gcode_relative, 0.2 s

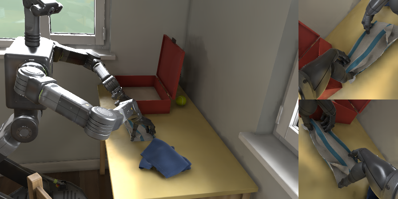R 514 -91 16, 1 1 -100, 84 53 1, 96, tips 15 -10 124, 21 102 125, 4 107 125, -13 102 122, -28 101 104. L 484 89 16, 1 0 -100, -99 11 -1, 36, tips 15 -23 124, 21 -74 125, 4 -74 125, -13 -70 122, -28 -71 109. Base. Camera 225 -1331 818, 22 88 -43, 97 -21 8

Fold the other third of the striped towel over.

T1 G91 G1 X-1.1 Y-1.3 Z-0.9 A0.0 B0.0 C0.0 S95.7
T1 M100 (thumb) -0.1 -1.1 -0.6
T1 M100 (ring) 0.0 1.2 0.0
T2 G91 G1 X0.0 Y0.0 Z0.0 A0.0 B0.0 C0.0 S36.6
T2 M100 (thumb) 0.4 1.1 -0.5
T2 M100 (ring) 0.0 1.5 0.0
T2 M100 (little) 0.0 1.4 0.0
